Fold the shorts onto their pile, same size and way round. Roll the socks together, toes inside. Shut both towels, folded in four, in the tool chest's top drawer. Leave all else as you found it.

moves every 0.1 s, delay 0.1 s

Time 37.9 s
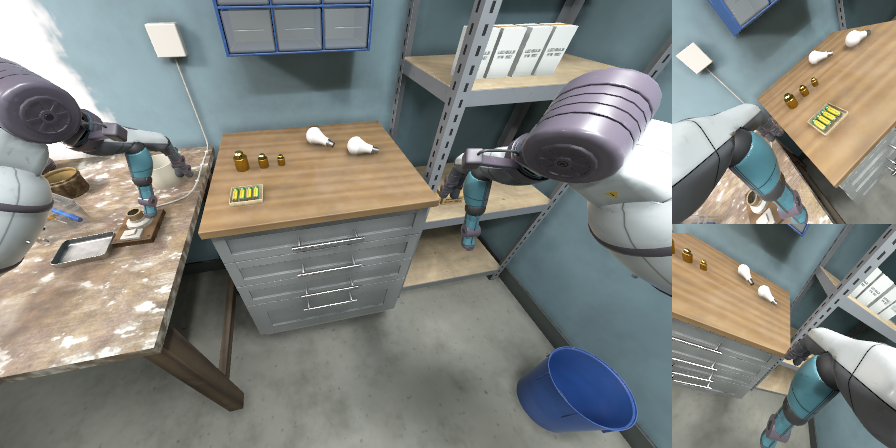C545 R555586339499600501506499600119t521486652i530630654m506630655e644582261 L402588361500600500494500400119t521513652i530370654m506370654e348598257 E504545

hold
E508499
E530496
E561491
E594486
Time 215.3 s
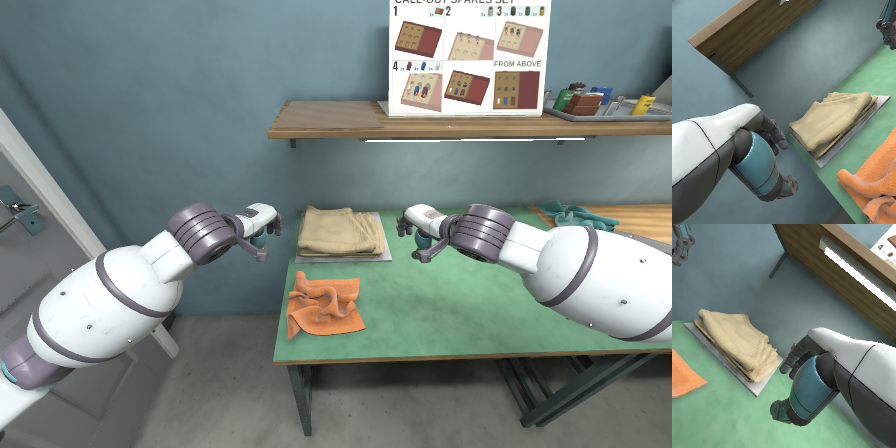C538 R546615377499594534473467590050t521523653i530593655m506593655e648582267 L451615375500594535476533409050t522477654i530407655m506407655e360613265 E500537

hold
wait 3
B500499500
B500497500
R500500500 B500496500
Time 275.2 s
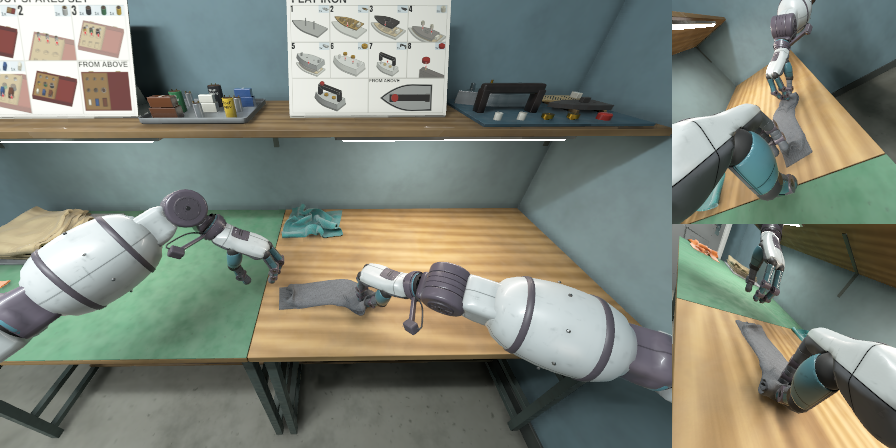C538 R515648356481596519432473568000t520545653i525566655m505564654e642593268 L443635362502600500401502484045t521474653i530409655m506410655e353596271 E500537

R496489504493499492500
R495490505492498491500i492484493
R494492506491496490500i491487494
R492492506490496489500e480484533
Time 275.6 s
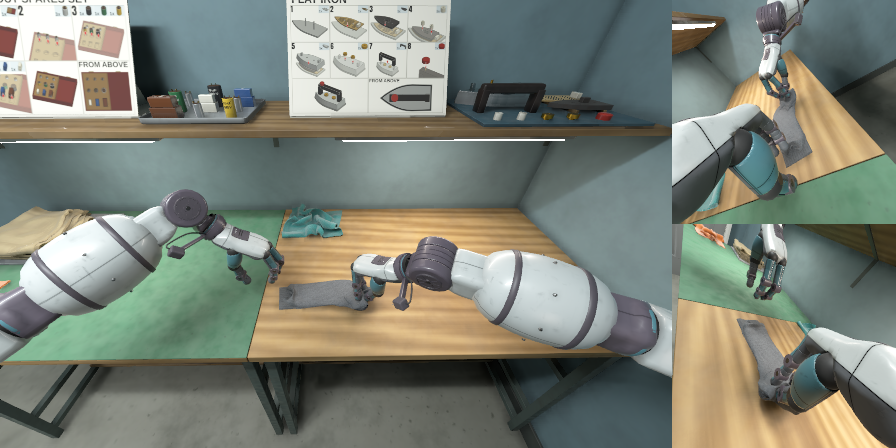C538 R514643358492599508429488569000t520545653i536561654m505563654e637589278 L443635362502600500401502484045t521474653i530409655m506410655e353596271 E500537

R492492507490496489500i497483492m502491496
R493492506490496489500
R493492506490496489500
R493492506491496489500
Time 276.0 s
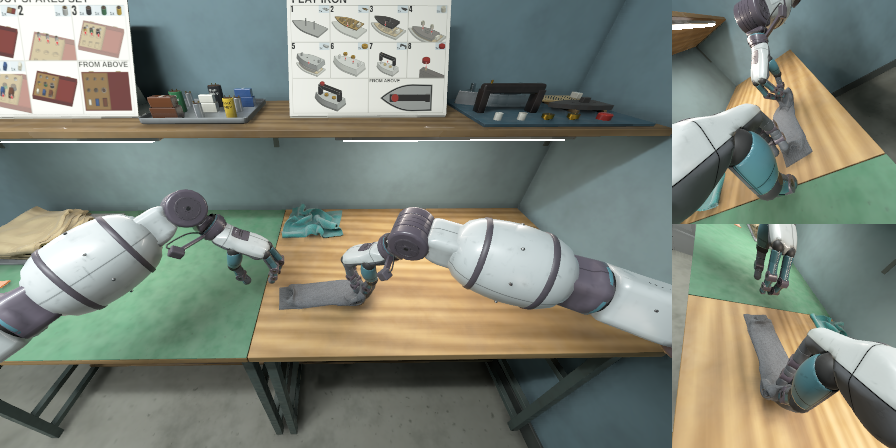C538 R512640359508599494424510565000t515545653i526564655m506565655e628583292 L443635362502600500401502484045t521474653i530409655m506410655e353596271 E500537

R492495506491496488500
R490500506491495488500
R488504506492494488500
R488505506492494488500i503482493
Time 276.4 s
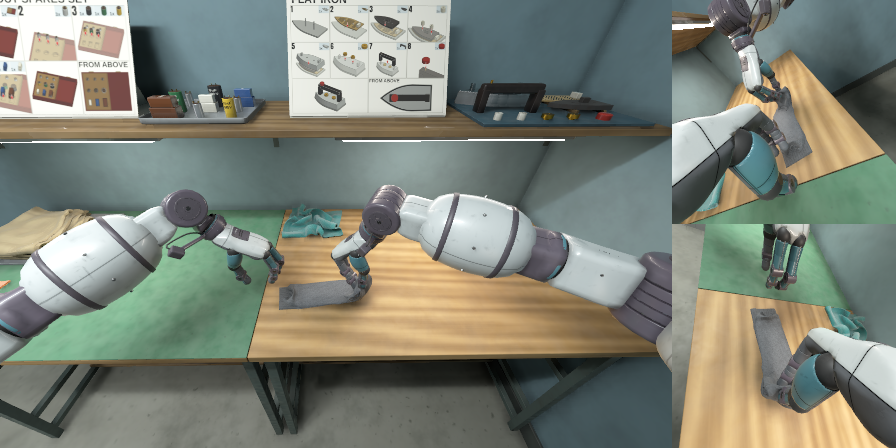C538 R509638361526595481424532557000t515544653i525563655m506565655e616579304 L443635362502600500401502484045t521474653i530409655m506410655e353596271 E500537

R488505505492495487500
R488505505493495487500
R488506505493494488500
R489505505492494488500
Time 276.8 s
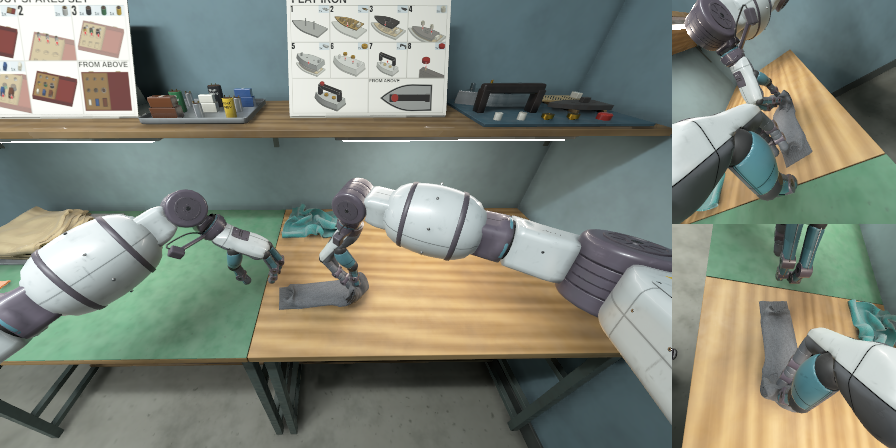C538 R505640363545585473428552545000t516544653i526563655m506565655e600576314 L443635362502600500401502484045t521474653i530409655m506410655e353596271 E500537

R490506505493495489500t508527491e464492516
R492509503495496490500
R494511502497496491500
R495513501497497492500
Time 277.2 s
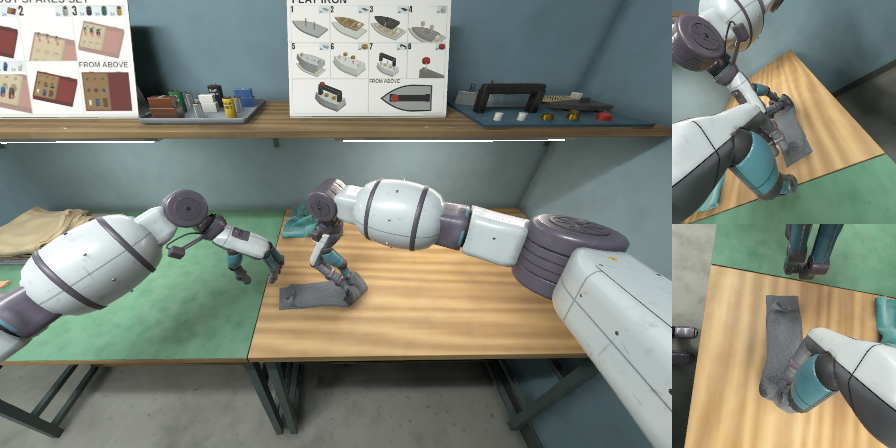C538 R501643365560574469434568534000t516544653i526563655m506564655e585574321 L443636362502600500401502484045t521474653i530409655m506410655e353596271 E500537

R495512502496497492500
R494512502496497492500
R495509501497497493500
hold
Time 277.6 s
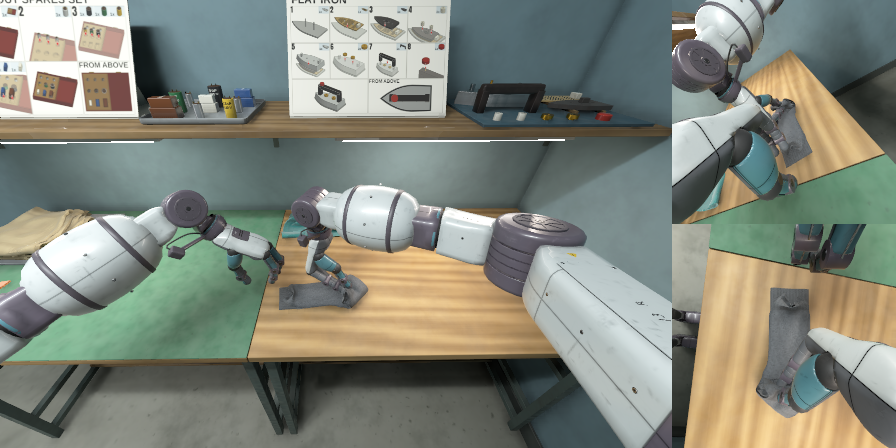C538 R500648366570564467442577526000t516543653i526562655m506564655e573575324 L443636362502600500401502484045t521474653i530409655m506410655e353596271 E500537

R500501500
hold
hold
hold
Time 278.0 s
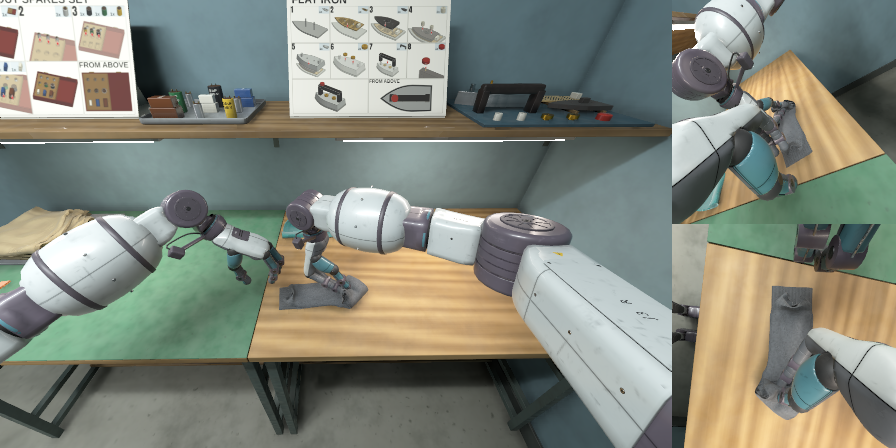C538 R499649366572561468444579525000t516543653i526562655m506564655e571576324 L443636362502600500401502484045t521474653i530409655m506410655e353596271 E500537

hold
R499500500
R497499500
R494499500500500499500
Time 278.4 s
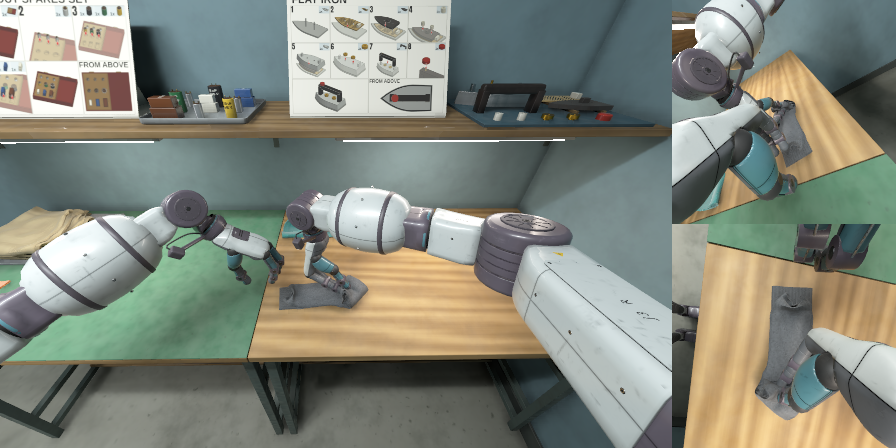C538 R499649366572561468444579525000t516544653i526562655m506564655e571576324 L443636362502600500401502484045t521474653i530409655m506410655e353596271 E500537

R493499500
R492499500499500498500
R493499500
R493499500499500499500
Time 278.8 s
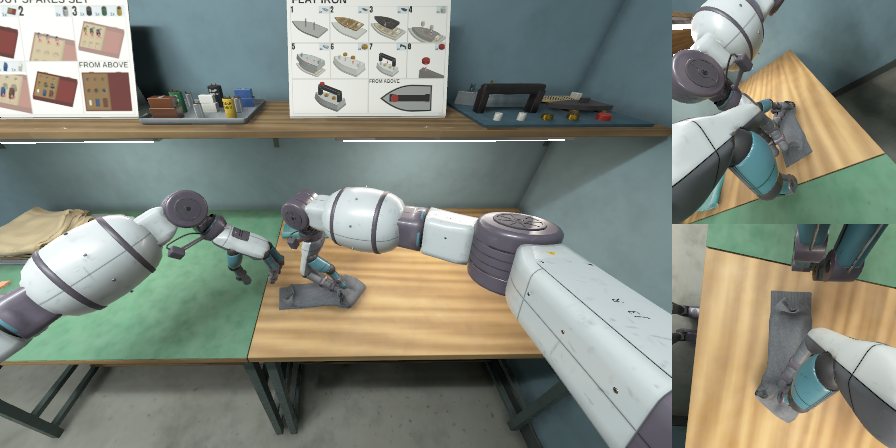C538 R496648366573560467445580525000t516543653i526562655m506564655e567576325 L443636362502600500401502484045t521474653i530409655m506410655e353596271 E500537

R493500500500500499500
R492502499500500499500
R492503499
R492502499500500499500
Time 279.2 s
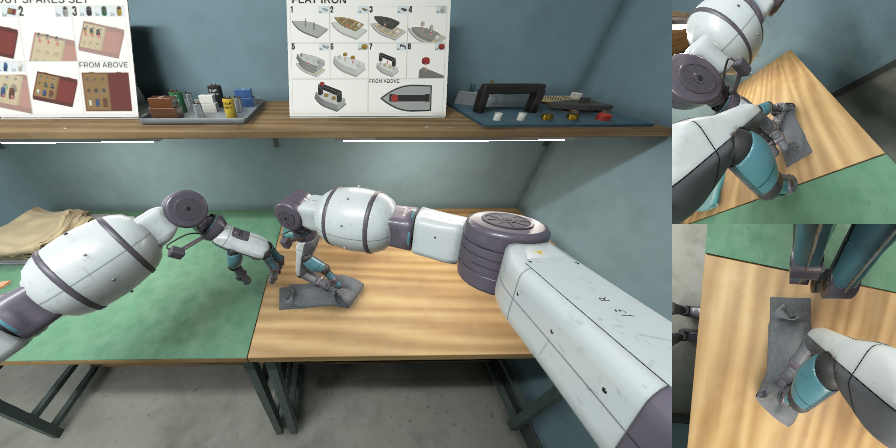C538 R493648366574558467447581524000t516543653i526562655m506564655e563576325 L443636362502600500401502484045t521474653i530409655m506410655e353596271 E500537

R492502500
R493502499
R496501499499500500500
hold
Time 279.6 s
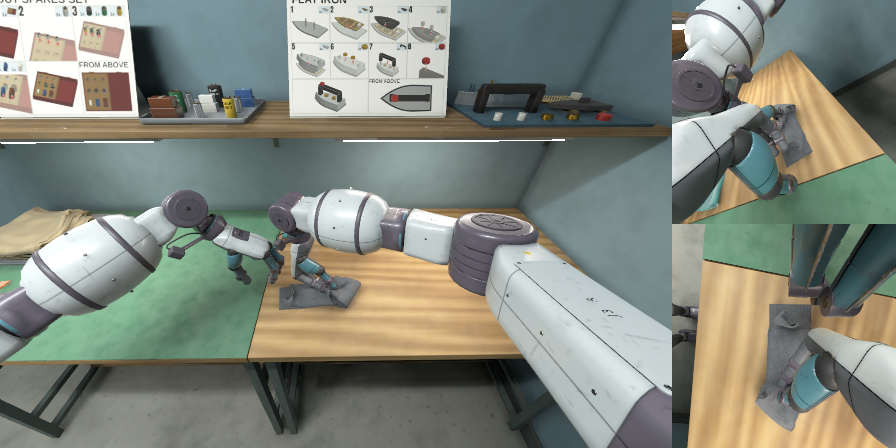C538 R490649365575558467448582524000t516543653i526562655m506564655e560577325 L443636362502600500401502484045t521474653i530409655m506410655e353596271 E500537

hold
hold
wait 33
Rt508526491m500491495 L495500500
R500499500t507517494i503491496m500497497 L490500500
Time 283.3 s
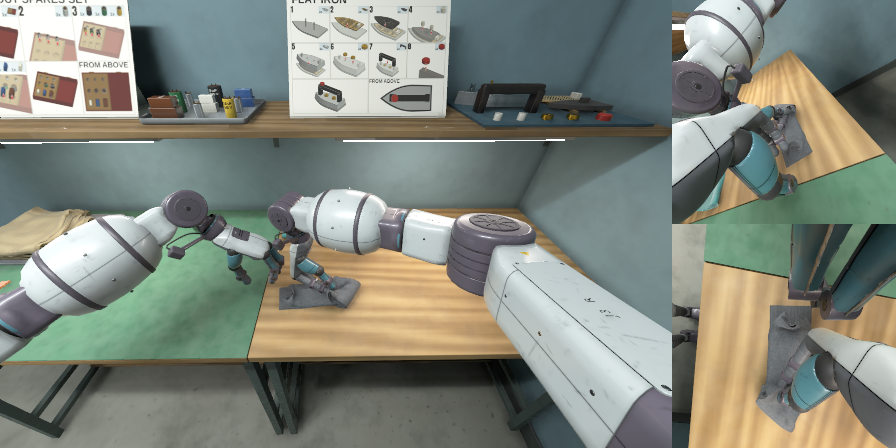C538 R490649365575557466448582523000t516544653i526562655m506564655e559577325 L443636362502600500401502484045t521474653i530409655m506410655e353596271 E500537

R500498500t506504499i502505500m500507499 L488500500
R500498500t505497500i502513501m500512499 L489500500
R500498500t505495500i502512499m500511499 L489500500
R499498500t504494500i502512499m500509500 L488500500
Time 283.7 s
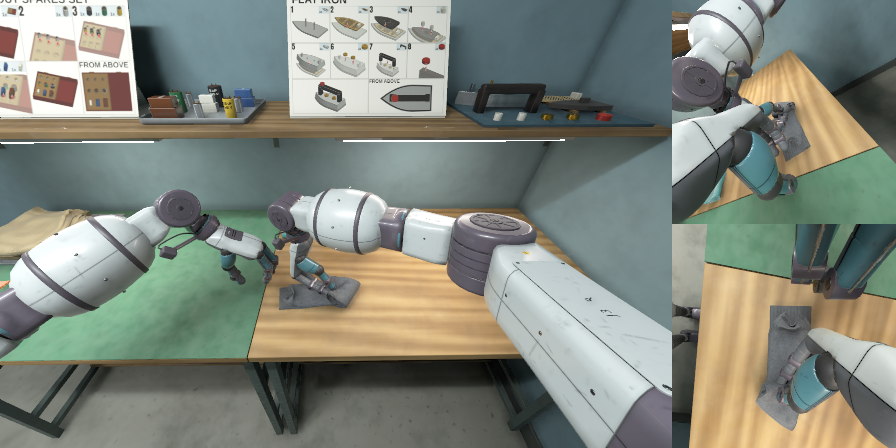C538 R490648365575557466448582523005t519544653i528568655m506570654e559577326 L439636362502600500401502484045t521474653i530409655m506410655e351595269 E500537

R497499501t501497500i501505499m500507501 L487500500
R494499501i500501500 L486500500
R492499502e491496502 L486500500
R491500502 L486500501
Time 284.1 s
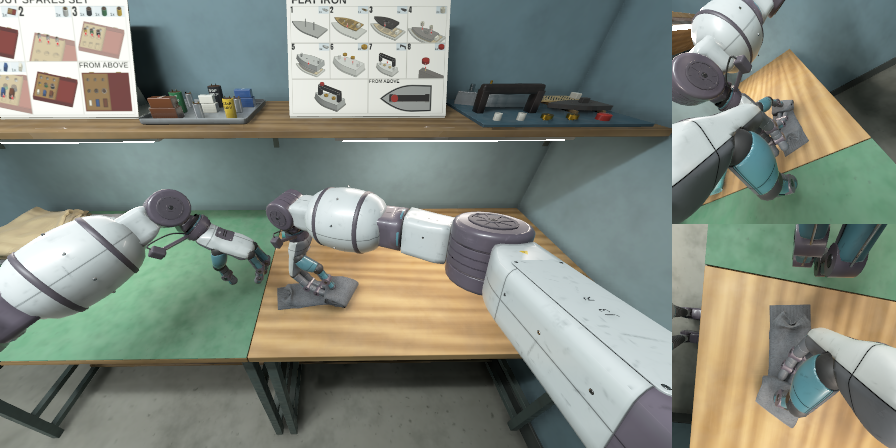C538 R488648366575557466448582523018t522539653i530578654m506577653e558576326 L433636362502600500401502484045t521474653i530409655m506410655e349594267 E500537

R491500501t500501500m499502501 L485500501
R492500501m499502501 L485500500
R492500502m500501502 L486500500
R493499501501499501500t500497500i500503500m500504501 L487501500
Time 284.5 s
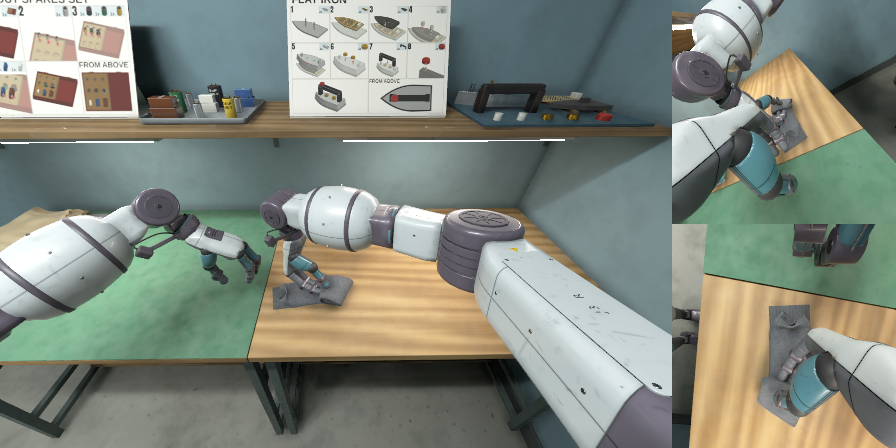C538 R484647366575557466448582523017t522540653i530577654m505578654e553575326 L426635362502600500401502484045t521474653i530409655m506410655e346592264 E500537

R495493500503498505500t500493500i500507501m500508501 L487501500
R497487501505498511500m500509500 L488500500
R498484500505498514500m500505500 L489499500
R500484499505498514500t500499500i500501500m500499499 L490500500
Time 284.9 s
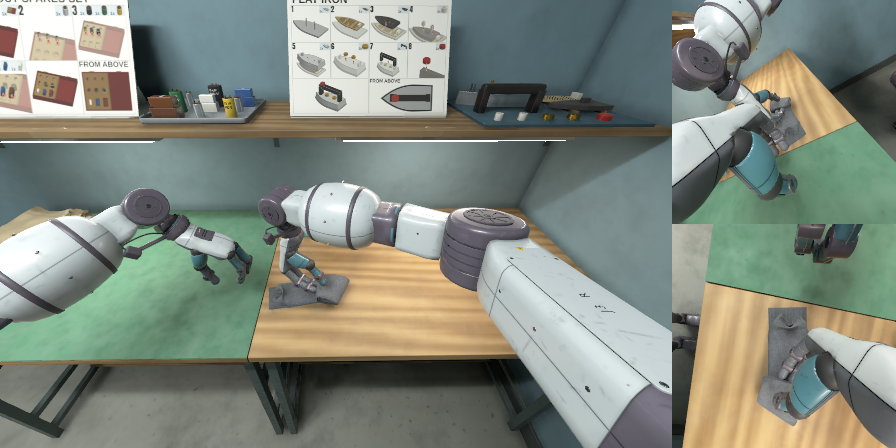C538 R482644367569567472439574526030t522534653i530583655m505586655e561574326 L420636362502600500401503484045t521474653i530409655m506410655e345591262 E500537

R504486499506499514500t500496500i500503499m500500499 L494500500
R509488498505499515500t500493500i500506499m500503499e543500492
R513489497505499515500t500490500i500510500m500508500
R514488498505499514500t500490500i500510500m500509500
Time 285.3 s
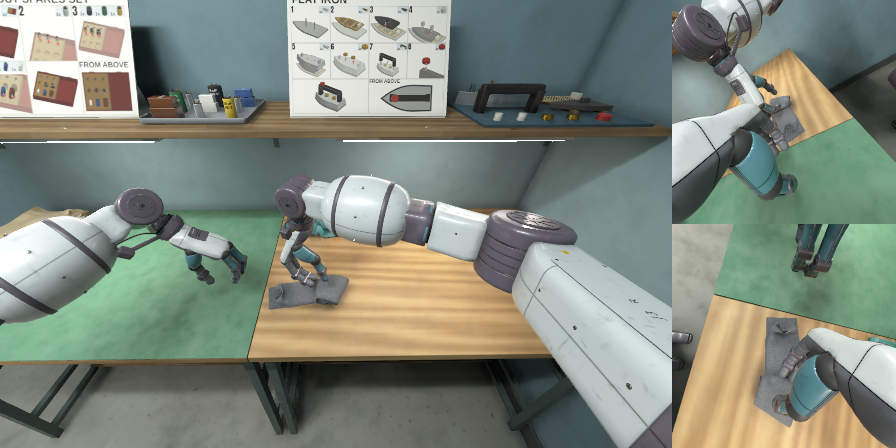C538 R483639367556580479425559529035t522530653i530585654m505587654e574574324 L418636362503600500401503484045t521474653i530409655m506410655e345591261 E500537

R513489497505500515500
R513489497505500515500
R513490497505499514500
R512490498505499513500
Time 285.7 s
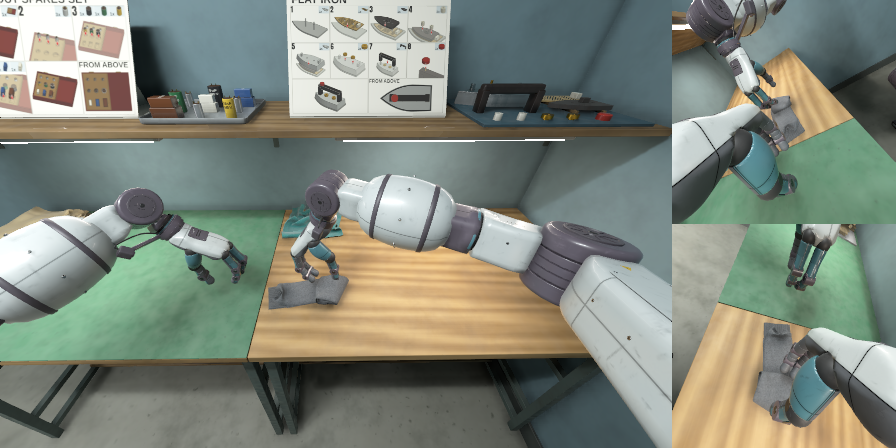C538 R487634366536592487414539533054t521521653i530595654m505595654e592577317 L418636362502600500401502484045t521474653i530409655m506410655e344591261 E500537

R508494499503499508500
R503498500500500503500
hold
hold
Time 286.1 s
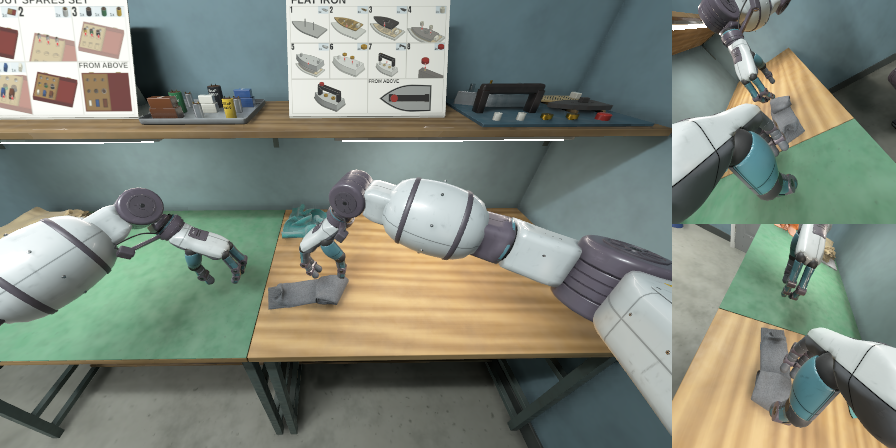C538 R490632365524597492409526533054t521521653i530595654m505595654e601579312 L418635362502600500401502484045t521474653i530409655m506410655e344591261 E500537

hold
hold
R505503500502499506500t500502500i500498500m500498500
R510505500504499512500t500505500m500499500
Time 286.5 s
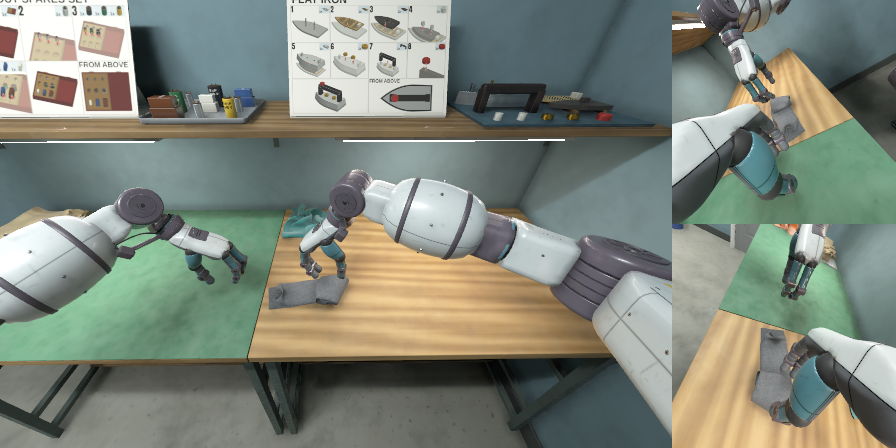C538 R490632365525597491409526533054t521521653i530595654m505595654e601579312 L418636362502600500401502484045t521474653i530409655m506410655e344591261 E500537

R513506500505499515500t500502500i500500501
R513505500506499516500t500502500i500500501e531515474
R512506500505499515500t500499500i500499500m500499500
R512506501505499515500
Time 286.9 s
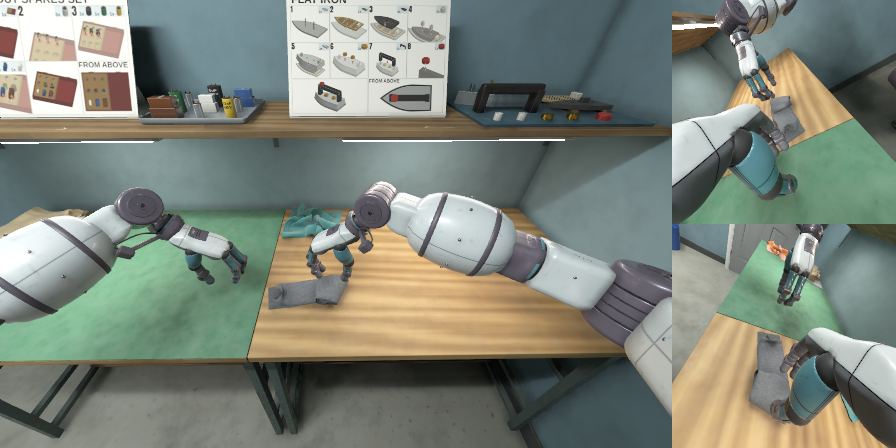C538 R494634366502600499405502532050t522524653i530595655m505594654e616587300 L418635362502600500401502484045t521474653i530409655m506410655e344591261 E500537

R511507501505499515500
R512508501505499514500
R509510500504499512500
R505512499503500509500
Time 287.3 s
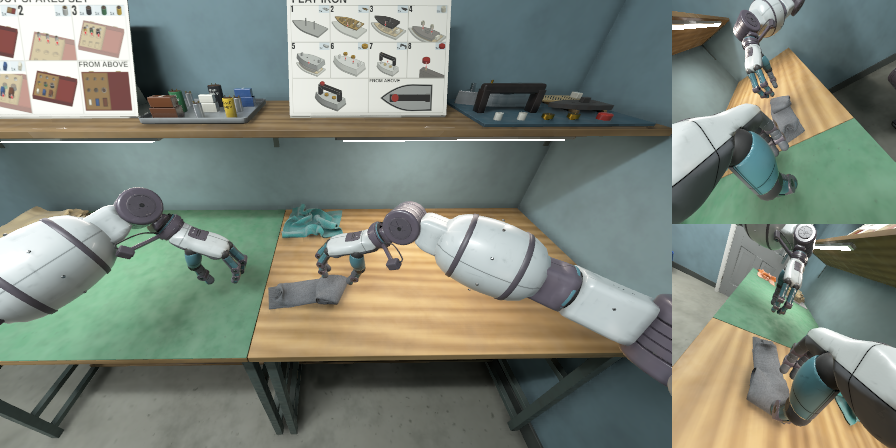C538 R498636366483598506406482530050t521523653i530593654m505593654e623593291 L418635362502600500401502484045t521474653i530409655m506410655e344591261 E500537

R502513499502500508500
R501513499502500507500
R502513499502500507500
R503512500503500507500
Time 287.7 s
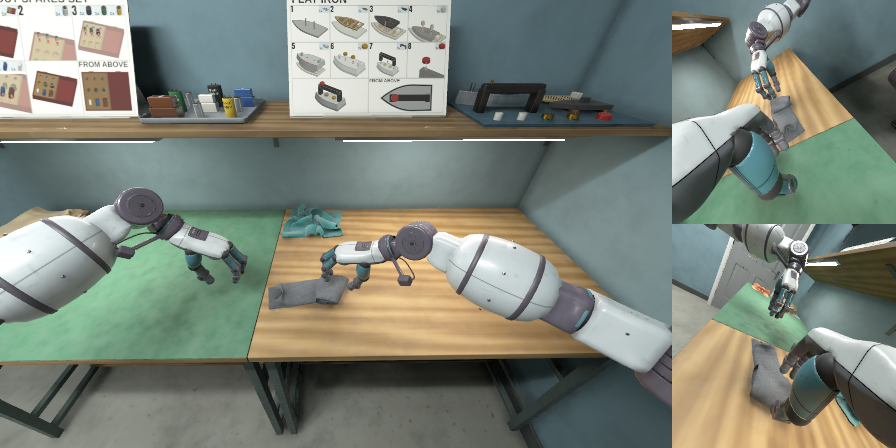C538 R499641366471595509409469529050t521523653i530593654m505593654e626599284 L418635362502600500401502484045t521474653i530409655m506410655e344591261 E500537

R502511500
R500508500
R498506500e500500500
R499507500
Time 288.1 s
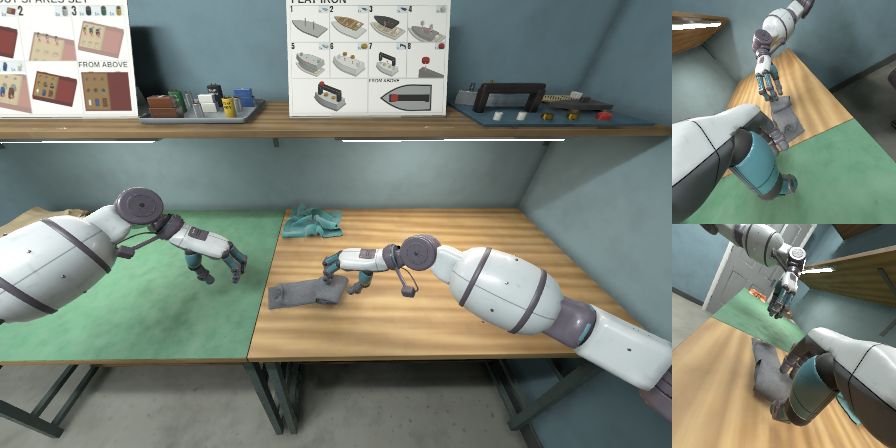C538 R499646366465593512412463528050t521523653i530593654m505593654e626603281 L418635362502600500401502484045t521474653i530409655m506410655e344591261 E500537

R500507500
R499508500
R499507500
R499506500
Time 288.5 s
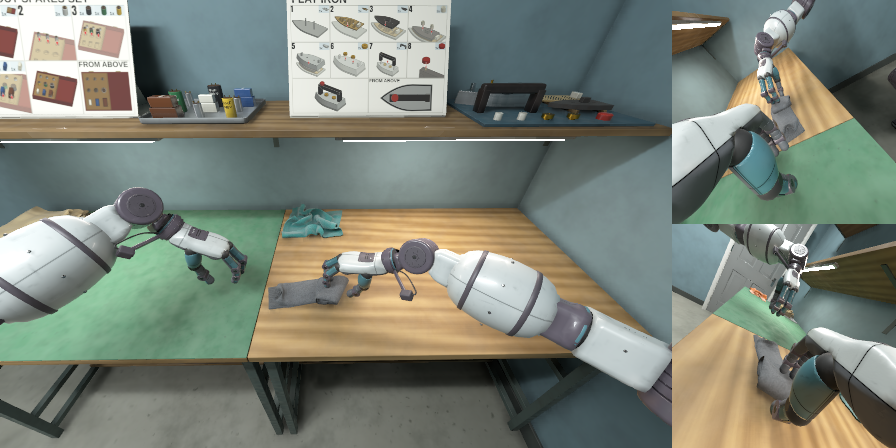C538 R498649366465593512412463528050t521523653i530593654m505593654e626604281 L418635362502600500401502484045t521474653i530409655m506410655e344591261 E500537

hold
R499504500
hold
R499504500500500501500t500498500
hold
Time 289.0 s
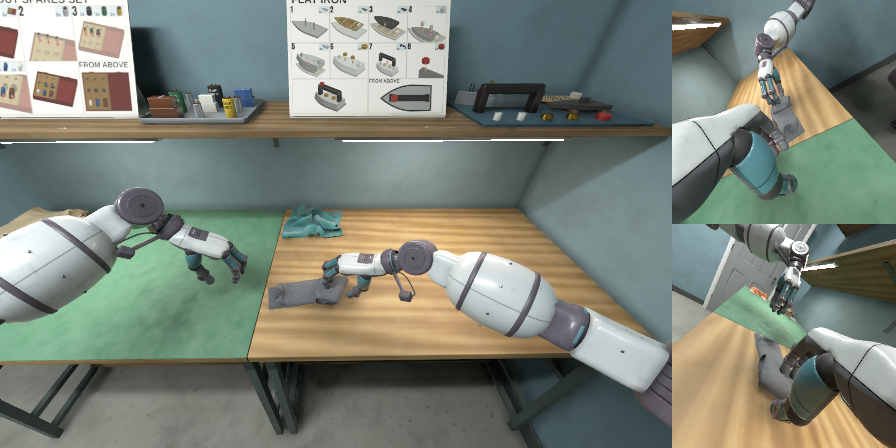C538 R498650366465593511411463528049t521524653i530593654m505593654e626604281 L418635362502600500401502484045t521474653i530409655m506410655e344591261 E500537

Rt500498501
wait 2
Rt500502500i500497500m500497500
R497505500t500504500i500496500m500496500
R496505501i500496500m500496500
R496505501t500499500i500501500m500501500
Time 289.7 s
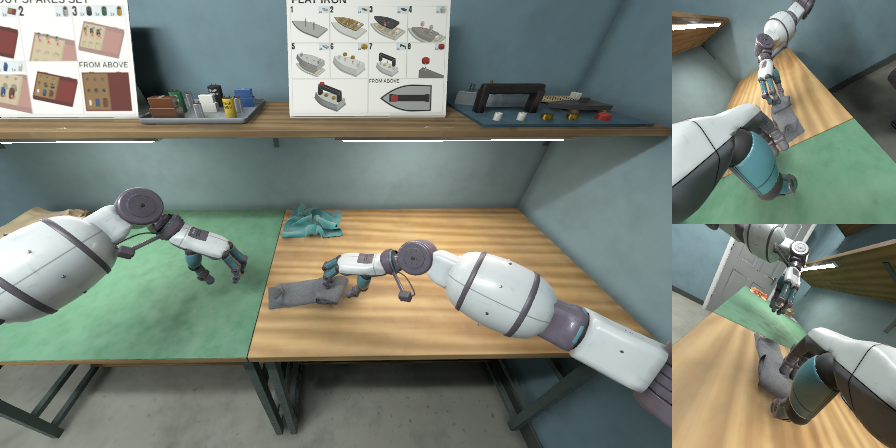C538 R498650367465593511411463529042t521527653i530590654m505590654e625604281 L418635362502600500401502484045t521474653i530409655m506410655e344591261 E500537

R496505501t500503500i500498500m500499500
R496505501t501509498i500494499m500497499
R495505501t501515497i500489498m501494499
R495504501t501513497i500490498m500494499
